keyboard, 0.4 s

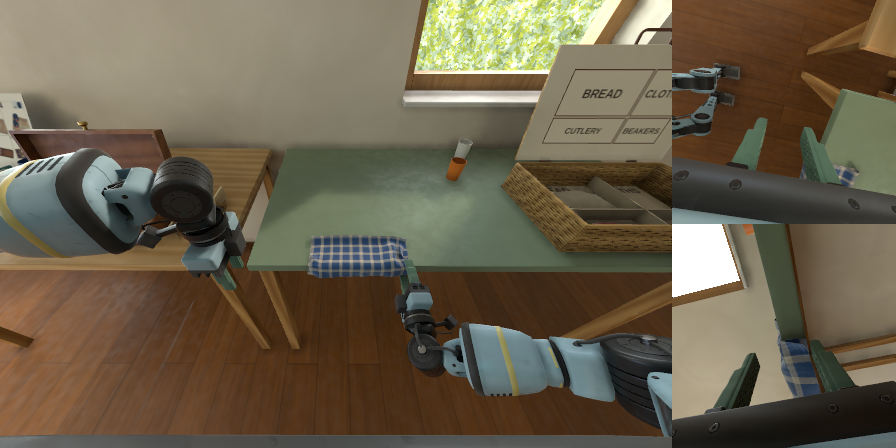R 195 529 350, 1 0 100, 0 100 0, 60. L -209 392 253, 0 100 0, 0 0 100, 40. Base. Head 0 45. Camera 530, 0 70 71, 100 0 0

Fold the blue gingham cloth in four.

R> r4 s8 x14
